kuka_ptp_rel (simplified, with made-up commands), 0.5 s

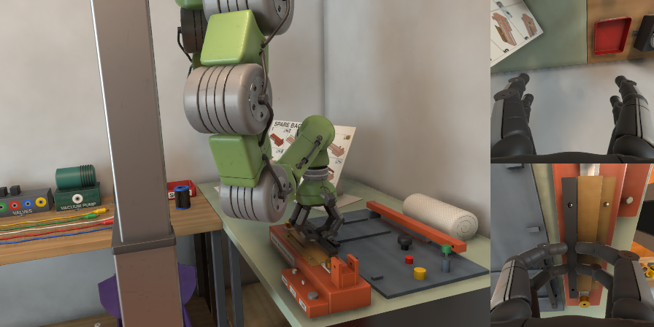R joints -46 -29 39 95 131 133 -2, 282 11 68, 0 0 -100, -100 2 0, 10, tips 19 -13 130, 18 12 130, -18 12 130, -18 -13 131. L joints 80 23 61 37 129 136 42, 184 770 329, 5 25 -97, -99 12 -2, 126, tips 18 74 147, 18 -74 147, -18 -74 147, -18 74 147. Torso joints 813. Base. Camera -116 -852 472, 25 94 -22, 96 -27 -6

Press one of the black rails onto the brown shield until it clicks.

R: PTP_REL {A1 0.35, A2 0.33, A3 -1.78, A4 0.25, A5 2.08, A6 -2.55, A7 1.45}
R: GRIP(0.0)
